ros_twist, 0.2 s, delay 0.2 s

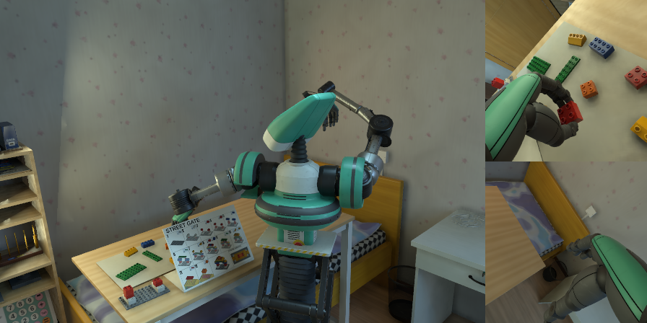R 529 -20 588, 0 0 -100, 100 0 0, 96, tips 15 -12 123, 21 106 124, 4 106 125, -13 107 122, -28 104 102. L 162 647 94, 1 -1 -100, 75 -67 1, 26, tips 15 -27 124, 24 -68 125, 7 -68 125, -10 -43 56, -22 -42 51. Base. Camera -1400 -325 971, 89 35 -27, 36 -93 -4

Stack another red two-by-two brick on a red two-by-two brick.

right_twist: {linear: {x: 0.000, y: 0.000, z: 0.000}, angular: {x: 0.00, y: 0.00, z: 0.00}}
right_gripper: {position: 0.096}
right_thumb: {thumb_x: 0.000, thumb_y: 0.000, thumb_z: 0.000}
right_index: {index_x: 0.000, index_y: 0.000, index_z: 0.000}
right_middle: {middle_x: 0.000, middle_y: 0.000, middle_z: 0.000}
right_ring: {ring_x: 0.000, ring_y: 0.000, ring_z: 0.000}
right_little: {little_x: 0.000, little_y: 0.000, little_z: 0.000}
left_twist: {linear: {x: -0.167, y: 0.125, z: 0.117}, angular: {x: -0.03, y: -0.01, z: -0.65}}
left_gripper: {position: 0.011}
left_thumb: {thumb_x: 0.000, thumb_y: 0.000, thumb_z: 0.000}
left_index: {index_x: 0.000, index_y: 0.000, index_z: 0.000}
left_middle: {middle_x: 0.000, middle_y: 0.000, middle_z: 0.000}
left_ring: {ring_x: 0.000, ring_y: 0.000, ring_z: 0.000}
left_little: {little_x: 0.000, little_y: 0.000, little_z: 0.000}
cmd_vel: {linear: {x: 0.000, y: 0.000}, angular: {z: 0.00}}
